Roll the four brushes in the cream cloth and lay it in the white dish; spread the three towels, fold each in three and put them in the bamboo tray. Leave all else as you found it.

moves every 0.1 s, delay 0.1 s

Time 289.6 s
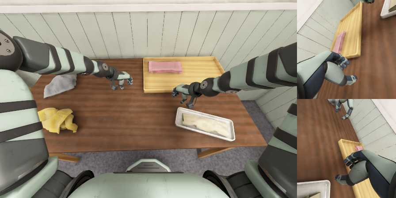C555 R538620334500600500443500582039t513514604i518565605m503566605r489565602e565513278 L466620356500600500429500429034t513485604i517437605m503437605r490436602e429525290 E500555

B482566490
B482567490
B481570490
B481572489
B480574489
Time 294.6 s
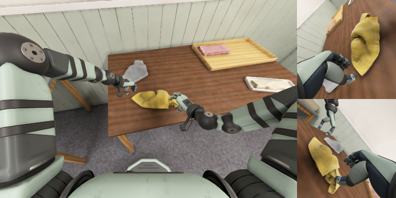C555 R533627329479587544462451578047t513510604i518569605m503569605r489570602e600549287 L470634356500600500425500434028t513481605i517441605m503440606r490440602e432535298 E500555

R496510496513504506500e509581499 L504512498
R495510496513505505500e503576494 L503511499501502500500
R494511496512505504500e501570485 L503510499
R493513497511505504500e500566476 L503510498500501500500
R493513498511505504500e497560472 L503510498500501500500
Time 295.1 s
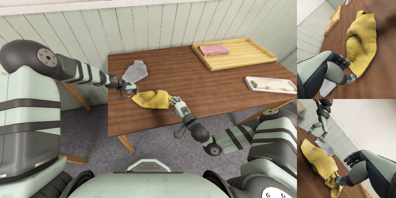C555 R531632328476574563474432569047t513510604i518569605m503569605r489570602e605589284 L472641356500600500423500436028t513481605i517441605m503440606r490440602e433539300 E500555

R493514499511505503500e492552473 L503510498500502500500
R493514499510505503500e488544477 L503510499
R493511499508504503500e488532483 L503508499500501500500
R495507499505503502500e491520490 L501505499
R497503499503502501500e495510495 L500502499
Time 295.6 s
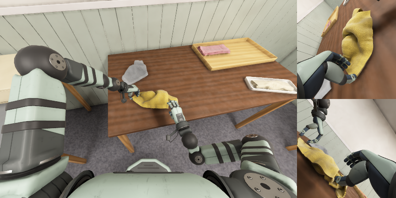C555 R528638329478560577484420557047t513510604i518569605m503569605r489570602e602614271 L474646355500600500422500438028t513481605i517441605m503440606r490440602e435543303 E500555

R499502499
R499500499 L500499499
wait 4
R499499499
hold
hold
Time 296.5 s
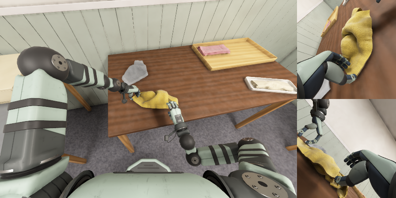C555 R527639329479557579485418556047t513510604i518569605m503569605r489570602e600617270 L475647355499600500422500438028t513481605i517441605m503440606r490440602e435544303 E500555

R499499499
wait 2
R499500500
R499502501e499503497 L500500499
R498503503500501500500e498506496 L500502499
R498505504500502500500e495508497 L499503499
R497505506500503500500e492509499 L499503499500499500500
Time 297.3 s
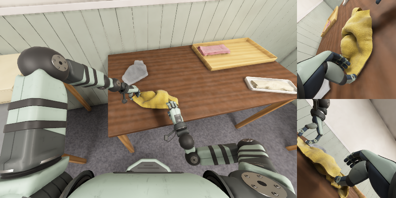C555 R527640330479557579486418556047t513510604i518569605m503569605r489570602e599619269 L475647355499600500422500438028t513481605i517441605m503440606r490440602e435544303 E500555

R497506508500503500500e491509499 L499503499
R497506508500503500500e491509499 L500503498
R497506509500503500500e491508499 L500503498500499500500
R497505509e493506500 L500503499
R498504509e496503500 L499503499500499500500
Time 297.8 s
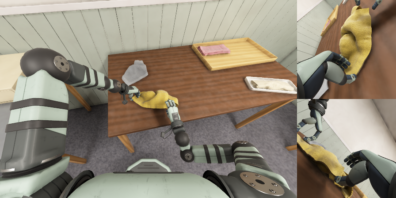C555 R525644335484558580489418556047t513510604i518569605m503569605r489570602e595624268 L475649355499600500423499437028t513481605i517441605m503440606r490440602e435546304 E500555

R498503509e497503500 L499503499
R498502507e497503499 L500502499
R498501504e498503498 L500502499
R499500503e498502497 L500501499500499500500
hold
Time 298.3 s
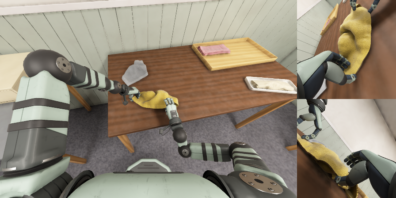C555 R524645339484558580489418556047t513510604i518569605m503569605r489570602e594625267 L475651355499600500423499436028t513481605i517441605m503440606r490440602e435547304 E500555

hold
hold
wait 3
R501499499
hold
hold
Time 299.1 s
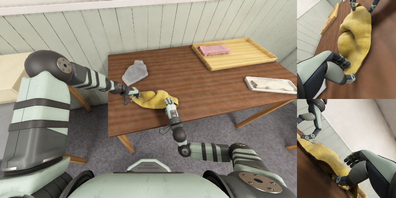C555 R525645340484557580489418556047t513510604i518569605m503569605r489570602e594625267 L475651355499600500424499435028t513481605i517441605m503440606r490440602e435547304 E500555

hold
Rt500505500i500496500m500497500r500496500
Rt500506500i500495500m500495500r500495500
Ri500495500r500495500
Rt500504500i500496500m500495500r500495500
Rt500503500i500496500m500495500r500495500
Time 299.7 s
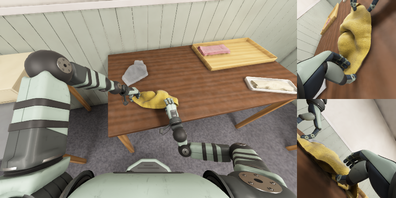C555 R525645340484557580489418556038t513515604i518565605m503565605r489565602e594625267 L475651355499600500424499435028t513481605i517441605m503440606r490440602e435547304 E500555

Rt500503500i500496500m500495500r500494500
Rt500503500i500496500m500495500r500494500
Rt500503500m500495500r500494500
Rt500504500i500497500m500495500r500494500
Ri500497500m500495500r500494500
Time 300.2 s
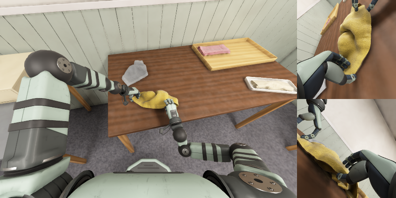C555 R525645340484557580489418556027t513519604i518559605m503558605r489557603e594625267 L475651355499600500424499435028t513481605i517441605m503440606r490440602e435547304 E500555

Rt500504500i500497500m500495500r500494500
Rt500504500i500497500m500495500r500494500
Rt500504500i500497500m500495500r500494500
Rt500504500i500497501m500495500r500494500
Rt500504500i500497501m500495500r500494499
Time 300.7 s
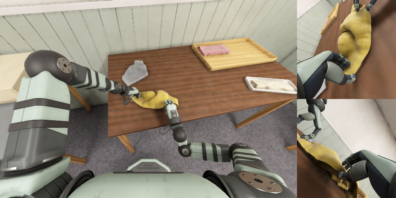C555 R525645340484557580489418556016t513524604i518554605m503550605r489548603e594625267 L475651355499600500424499435028t513481605i517441605m503440606r490440602e435547304 E500555

Rt499505500i500496500m500494500r500494499
Rt499505500i500494500m500494500r500494500
Rt500505500i500494500m500494500
Rt500506500i500494500m500493499
Rt500507499i500493499
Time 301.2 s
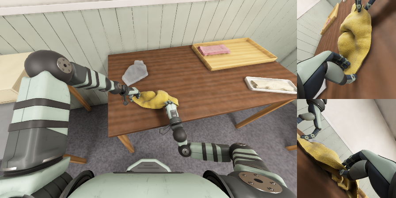C555 R525645340484557580489418556005t512529605i518548606m503544607r489539603e594625267 L475651355499600500424499435028t513481605i517441605m503440606r490440602e435547304 E500555

Rt500506499i500493498
Rt500504499i500493498m501496498
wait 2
Rt501513496m501494497
Rt502526490i498489495m501490495
Rt504537481i497482490m502487492
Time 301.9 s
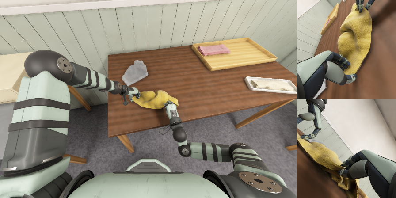C555 R525645340484557580489418556002t513528606i519543606m503542607r489538603e594625267 L475651355499600500424499435028t513481605i517441605m503440606r490440602e435547304 E500555

Rt505539479i497480489m503487492
hold
hold
Rm502486492
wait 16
L499501499
L499502499
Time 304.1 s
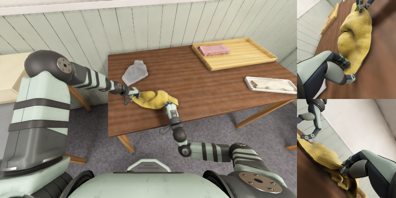C555 R525645340484557580489418556000t513531605i519544606m503542607r489538603e594625267 L475651355499600500424499435028t513481605i517441605m503440606r490440602e435547304 E500555

L500502499
hold
L500502498i500499500
hold
L499502498m500500499
hold
L499502499500500500500i501499500
hold
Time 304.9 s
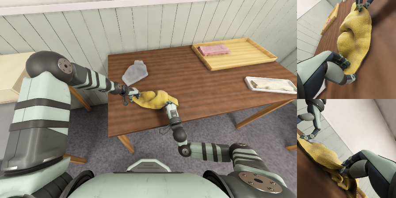C555 R525645340484557580489418556000t513531605i519544606m503542607r489538603e594625267 L475652355500600500424500435028t513481605i517441605m503440604r490440602e435548305 E500555

Lm500500501
Li500498500
L500501498t500496500i500502500m500502501r500503500
L501502499t500495500i500504500m500504500r500505500
L502502500t500495500m500505500r500505500
L502502500t500495500i500504500m500505500r500505500
L501502500t500496500i500503500m500504500r500505500
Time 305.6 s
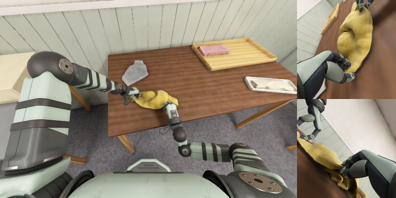C555 R525645340484557580489418556000t513531605i519544606m503542607r489538603e594625267 L475652356500600501424500435019t513477605i518445605m503445605r490445602e436548305 E500555

L501502500t500496500i500503501m500504501r500505500
Lt500495500i500503501m500504501r500505500
L500503498i500504500m500504500r500505500
L499503498t500495500i500505500m500505500r500505500
Lt499494500i500506500m500505500r500505500
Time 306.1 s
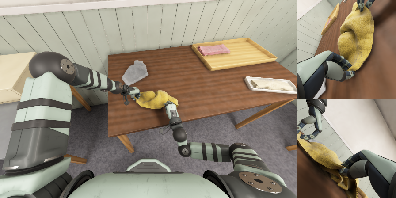C555 R525645340484557580489418556000t513531605i519544606m503542607r489538603e594625267 L476652357500600501424500435008t513471605i518450605m503450605r490452602e436548305 E500555

Lt499494500i500505500m500505500r500505500
L498503498t499493499i500506499m500506499r500506500
L498503498t500497499i500507499m500507499r500506500
Lt500493498i500504499m500502499r500503500
L499503498t501479493i499508496m501505497r500502499
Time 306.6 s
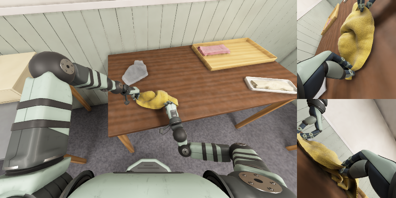C555 R525645340484557580489418556000t513531605i519544606m503542607r489538603e594625267 L476651357500600501424500435003t513472606i518456606m503455606r489460603e436548305 E500555

Lt503466485i498515492m501508495
Lt505458477i498519489m501511494
Li498520489
Lm501512494
hold
L498502499500500500500
R499500500499500499500 L497500499501500500500
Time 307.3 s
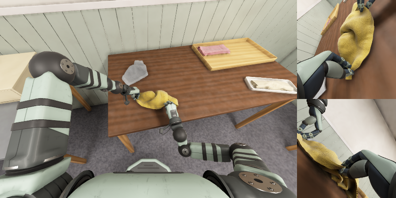C555 R525645340484557580489418556000t513531605i519544606m503542607r489538603e594625267 L476652357500600500424500435001t512468606i517455606m502455606r489461602e436548305 E500555

R499499502497500497500 L496497500503499499500
R499497504494500496500 L495494501506498498500
R499495505492500495500 L495489501508497498500
R498493506491500494500 L495485502509497497500
R498492507490500493500 L496483502510497497500
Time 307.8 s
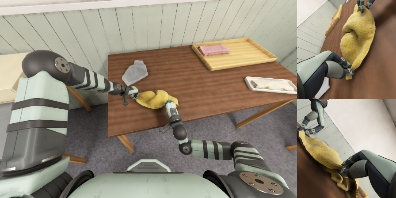C555 R524645341487564576485423562000t513531605i519543606m503542607r489538602e595623269 L474649357502600508425506434001t512468605i517455606m501455606r489461602e434546304 E500555

R498491508490499493500 L495483502510496497500
R498489508490499493500 L496481502510496497500
R498488507490500494500 L496481501510497497500
R498487507490500494500 L496480501510497497500
R498486507489499493500 L496480501510496497500
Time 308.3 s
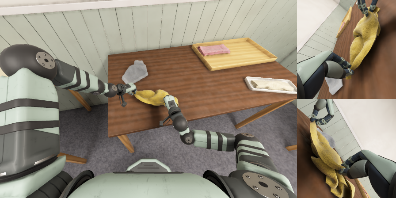C555 R524640345496579561475440576000t513531605i519543606m503541607r489538602e597614277 L472639359506596527430524432001t512468605i517454606m501455606r489461602e428540300 E500555

R498486506490499494500e508485505 L497481501509497497500
R499488505492500495500e504496499 L498483501507498498500
R498490503493499496500e498507496 L498485501505498499500
R497490503494499496500 L499485500503498499500
R499491503494499495500 L499483501502498499500
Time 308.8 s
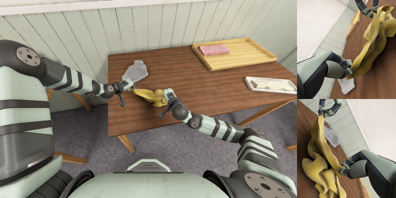C555 R523634349503587550470453583000t513531605i519543606m503541607r489538602e599611278 L471631361508592539435535433001t512468605i517454606m501455606r489461602e426537298 E500555

R499491504494499495500 L499483501501498500500
R501490504495499497500e461528503 L499481501500498500500
R502485505497498498500e474502520 L499477501500498500500
R503479506499497499500e487480529 L499473501500497500500
R503474506499497499500e491473532 L500470501500497500500
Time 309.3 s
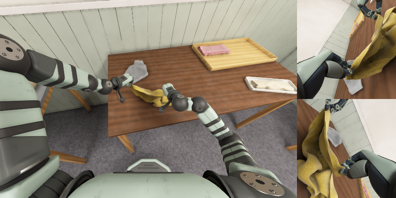C555 R523628351507590543466462586000t513531605i519543606m503541607r489538602e586622280 L471621362507591541437536431001t512468605i517454606m501455606r489461602e426530293 E500555

R502470506499497500500e495466532 L500468501500497500500
R501466506500497499500e506451530 L499468501500498500500
R502465506500497499500e515442524 L498468501500498500500
R503463506e515443518 L499467501500497500500
R503463505499497500500e510451511 L499469501500497500500
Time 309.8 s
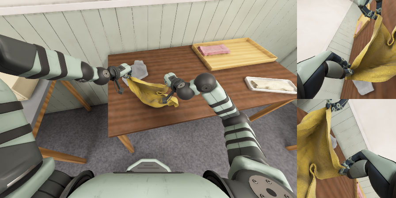C555 R524613355506590543460463584000t513531605i519543606m503541607r489538602e587601295 L470605363505591541441536428001t512468605i517454606m501455606r489461602e427520284 E500555

R502462506499497500500e508457508 L499469502501497500500
R501464507500497500500e507461504 L499470502503497499500
R500466507502498501500e505465500 L499470502505496498500
R500466507504499501500e506467498 L498470502506495498500
R500468507506500502500e507471498 L499471503506494498500
